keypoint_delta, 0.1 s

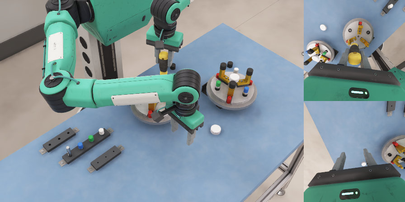R 88 893 659, 0 100 0, -66 0 76, 56. L 38 840 930, 0 100 1, -93 0 38, 32. Base. Camera 1116, 0 75 66, 100 0 0

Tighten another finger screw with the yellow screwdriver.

R500500500 L493499494530500483473499520 B500500500
